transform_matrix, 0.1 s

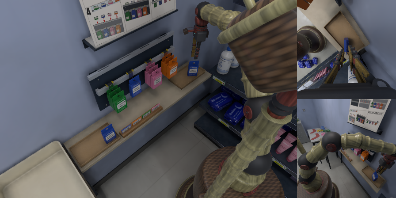R 705 -68 168, 0 0 -100, 98 -21 0, 15. Base. Camera -162 465 935, 62 -16 -77, -29 -96 -3
matrix: 0.213 0.977 -0.004 0.705 0.977 -0.213 0.004 -0.068 0.003 -0.005 -1.000 0.168; gripper: 0.015
base: 0.000 0.000 0.000

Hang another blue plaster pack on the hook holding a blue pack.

matrix: 0.213 0.977 0.005 0.705 0.977 -0.213 0.002 -0.067 0.003 0.005 -1.000 0.158
